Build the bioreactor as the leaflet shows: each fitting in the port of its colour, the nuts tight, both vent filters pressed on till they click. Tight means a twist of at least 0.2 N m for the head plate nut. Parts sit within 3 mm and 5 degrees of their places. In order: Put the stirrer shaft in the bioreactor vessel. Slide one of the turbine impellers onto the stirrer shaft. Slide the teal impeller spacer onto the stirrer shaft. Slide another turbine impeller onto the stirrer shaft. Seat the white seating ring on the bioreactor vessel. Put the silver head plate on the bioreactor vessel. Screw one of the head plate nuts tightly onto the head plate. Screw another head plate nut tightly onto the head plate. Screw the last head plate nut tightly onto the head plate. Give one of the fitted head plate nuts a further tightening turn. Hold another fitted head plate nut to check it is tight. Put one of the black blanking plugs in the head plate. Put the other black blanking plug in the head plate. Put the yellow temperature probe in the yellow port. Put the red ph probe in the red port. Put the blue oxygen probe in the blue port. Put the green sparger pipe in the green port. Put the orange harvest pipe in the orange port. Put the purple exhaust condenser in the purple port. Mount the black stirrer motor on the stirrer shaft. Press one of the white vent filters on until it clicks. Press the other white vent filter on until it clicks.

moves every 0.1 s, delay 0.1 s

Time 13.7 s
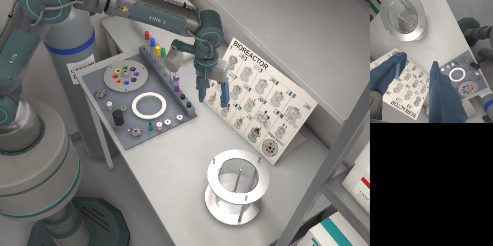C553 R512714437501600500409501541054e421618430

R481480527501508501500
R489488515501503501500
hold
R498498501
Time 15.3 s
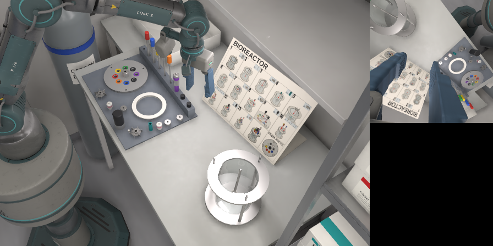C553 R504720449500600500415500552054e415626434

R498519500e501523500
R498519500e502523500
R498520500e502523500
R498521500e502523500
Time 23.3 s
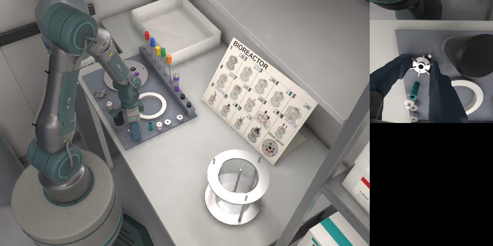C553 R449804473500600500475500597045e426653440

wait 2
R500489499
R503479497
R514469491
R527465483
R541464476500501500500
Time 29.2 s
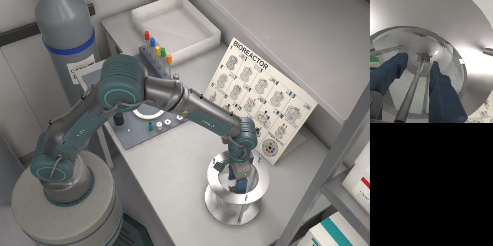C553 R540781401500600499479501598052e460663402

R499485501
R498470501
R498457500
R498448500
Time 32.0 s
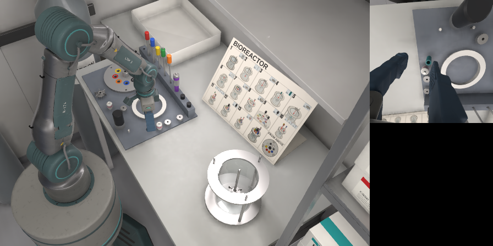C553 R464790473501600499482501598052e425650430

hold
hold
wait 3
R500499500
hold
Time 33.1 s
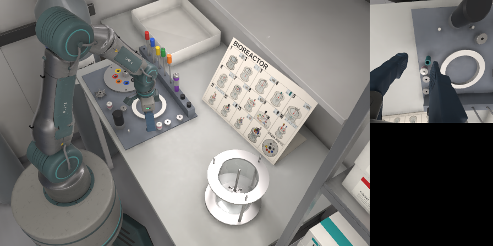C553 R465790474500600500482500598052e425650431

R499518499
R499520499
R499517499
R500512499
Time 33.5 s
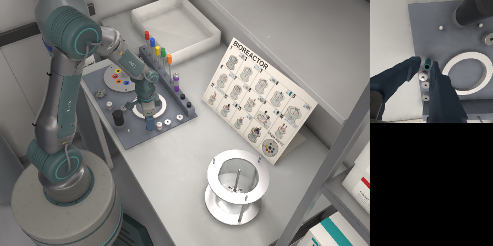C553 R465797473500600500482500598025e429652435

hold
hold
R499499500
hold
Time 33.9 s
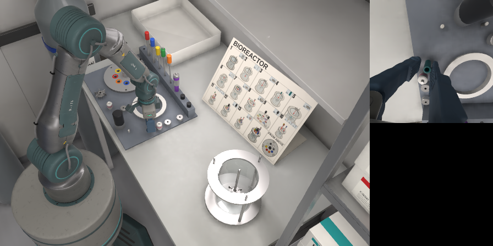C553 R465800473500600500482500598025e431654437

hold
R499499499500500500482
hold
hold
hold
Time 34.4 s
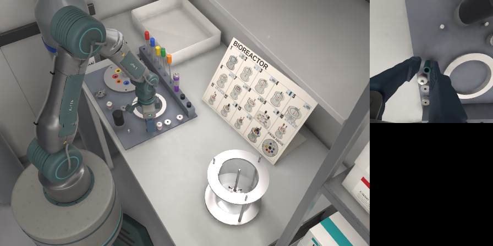C553 R465800473500600500482500598019e431654437

hold
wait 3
R500490500
R502480498
R511469490
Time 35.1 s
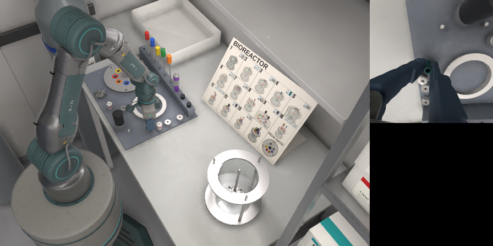C553 R465799473500600499482501598014e430654437

R522464480500501500500
R533463470
R540465464499502500500
R544467461499502500500
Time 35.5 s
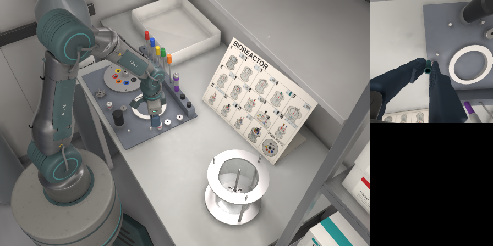C553 R473786467500600500482500598014e426649426

R545467460499502500500
R545468461499502499500
R544467461499502499500
R544467461499502499500
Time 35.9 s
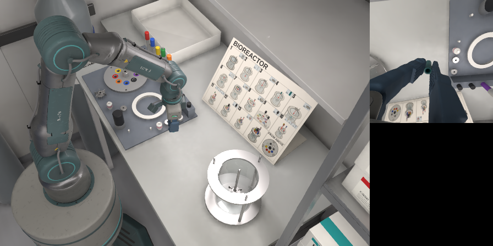C553 R490773451500600501485499599014e426647416

R545468461499502500500
R545470459498502500500
R544473457498502500500
R543475456499502499500
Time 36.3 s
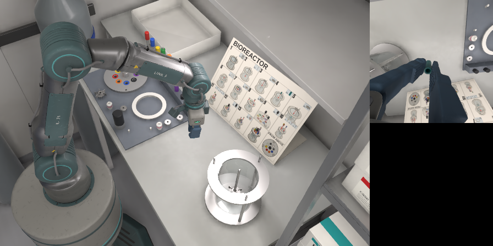C553 R509760435499600501488499599014e430647411

R543477455499502499500
R543477454499502499500
R543479453499502500500
R539481456
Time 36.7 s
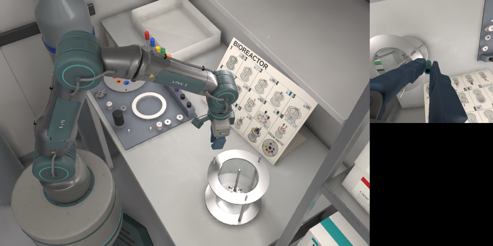C553 R526751417500600500490500600014e439650407

R534484461499501499500
R525487471499501499500
R516491481
R507495491
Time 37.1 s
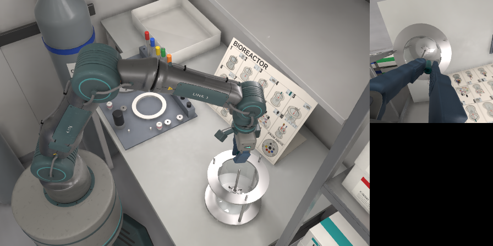C553 R540744401500600500492500600014e448655402

R501498497
hold
hold
hold
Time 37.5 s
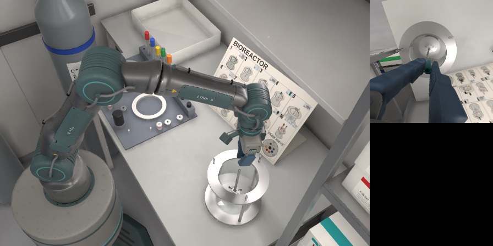C553 R543743399500600500492500600014e450656401

hold
R498498500
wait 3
R495507496502500499500
R493514492503500499500
R493518492
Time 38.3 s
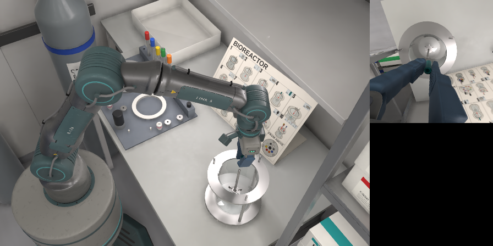C553 R542745398500600501492499600014e450655401

R496518496
R498525500
R499534501
R498546500
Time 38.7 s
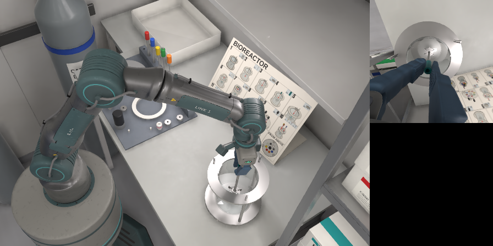C553 R541755397501600502492498600014e451656400

R498551500
R499547500
R499537500
R498525500
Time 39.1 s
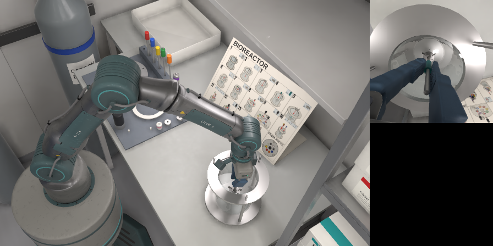C553 R541774397500600502492498600014e458661399

R498515500
R498506500
hold
hold
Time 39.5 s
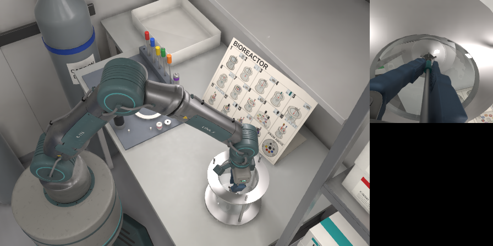C553 R541781397501600502492498600014e461663399

hold
R499499500500500500526
hold
hold
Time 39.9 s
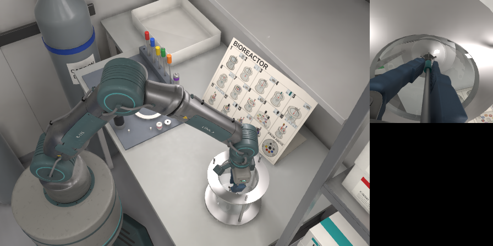C553 R541781397501600502492498600024e461663399

R498498499
R498493500
R499483500
R499469501
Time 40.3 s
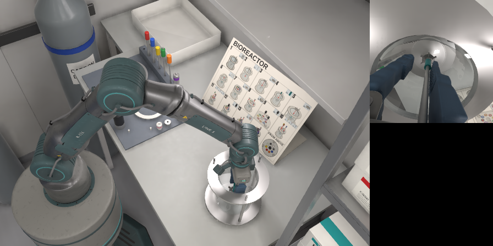C553 R541779397501600502492498600040e461663399

R499455500
R499446500
R499444500
R495450503
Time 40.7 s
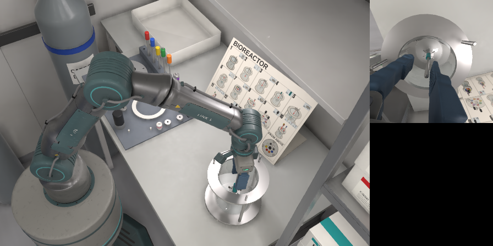C553 R541762397501600502492498600040e454658400

R488461510
R476475521500498500500
R462488534500496500500
R452498543500493500500
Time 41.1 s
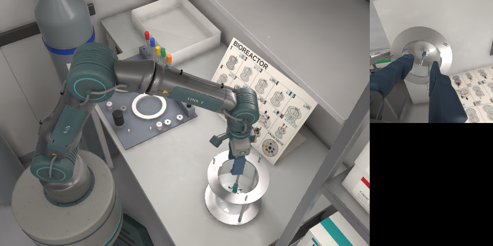C553 R535748403501600502490498600040e445653401

R448504547500492501500
R447507547500491501500
R447509546500491501500
R446510546501491500500
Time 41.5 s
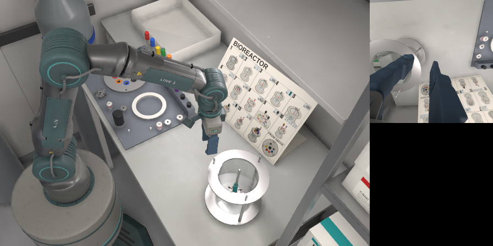C553 R515750422501600501479499598040e430647406

R446510546501491501500
R446511546501491501500
R447512546501490501500
R446513546501490501500
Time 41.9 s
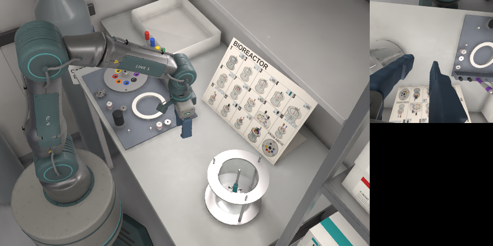C553 R494755441501600501467499594040e418644409

R446514546501491501500
R447516546501491500500
R448518546501491501500
R448520545501491501500
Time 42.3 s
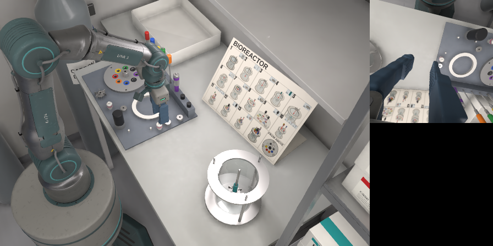C553 R473761459501600500455500589040e411643410

R448522545501491501500
R448522544501490501500
R449523544501490501500
R449524544501491501500
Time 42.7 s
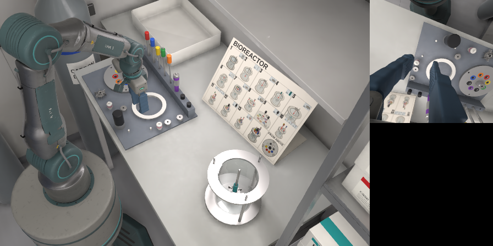C553 R453770478501600500444501583040e410644417

R449524545501491501500
R449524545501491501500
R449525544501491501500
R450526544501491501500
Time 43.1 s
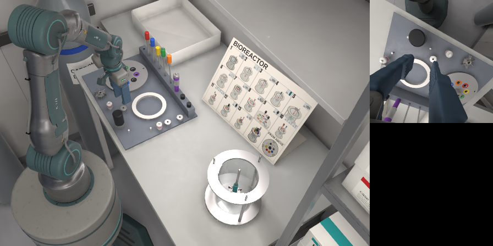C553 R433780496501600499434501575040e410647431

R450526544501491501500
R452526542501492501500
R455524539501494502500
R463520532501496502500
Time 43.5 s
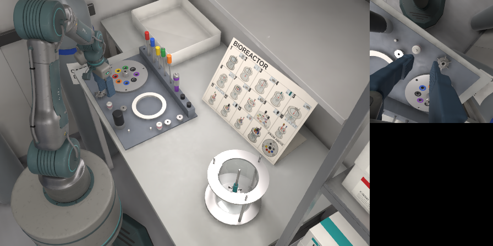C553 R413790513501600499426502567040e405654448

R473514523
R485508513502499501500
R494503505
hold
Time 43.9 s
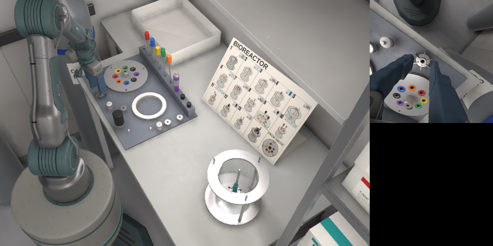C553 R404796521500600499424501565040e401659458

hold
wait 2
R501498499
R502498499
hold
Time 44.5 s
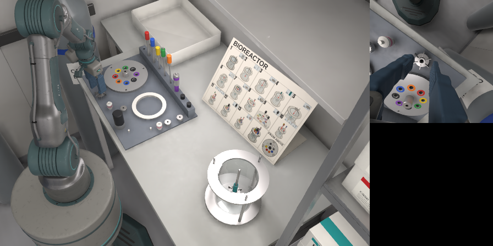C553 R404796522500600500424500565040e401660459

hold
hold
R500508498500500500515
R500516498500499500500
R500520498
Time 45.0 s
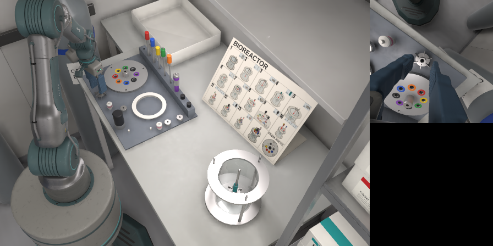C553 R404797522500600500424500565040e401660459

R500516499
R500509499
hold
hold
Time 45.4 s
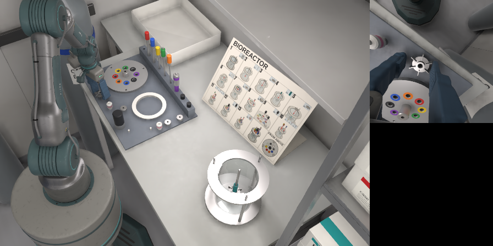C553 R404804522500600500423500564055e401663464

hold
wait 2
R500499499500500500479
hold
hold
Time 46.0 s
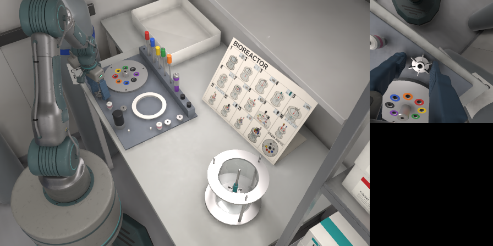C553 R404804522500600500423500564050e401663464

hold
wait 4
R501489498
R504479496
R515470488
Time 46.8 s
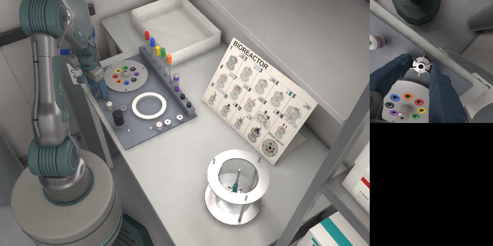C553 R404803522500600500423500564045e401663463

R528468479
R541469470
R549472465
R553476462
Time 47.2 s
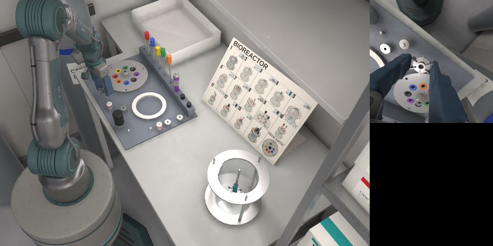C553 R414791515499600501423499564045e405655451

R554479461
R555481460
R555481460
R555480460
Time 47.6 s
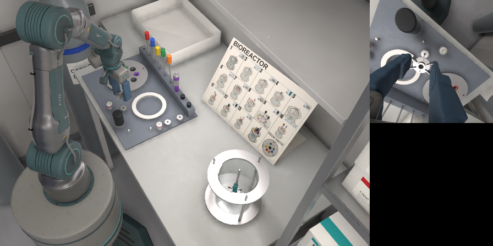C553 R435783499499600501423499564045e412649437

R554479460
R554479460
R554479460
R554479460
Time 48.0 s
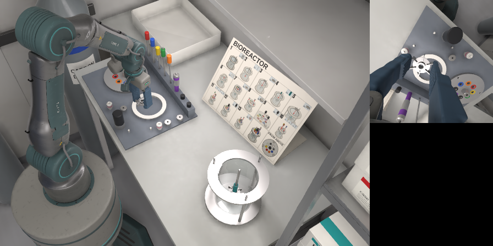C553 R457775484499600501423498564045e416646425

R554478460
R553478459
R552479457
R550480455
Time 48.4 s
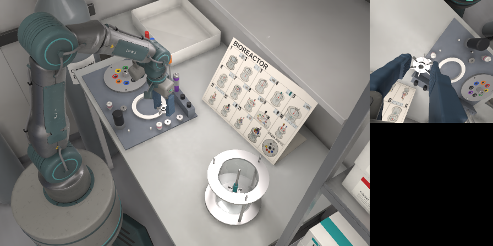C553 R478766467499600501423499564045e419645418

R549481454
R547481452498501499500
R547482451
R546483450
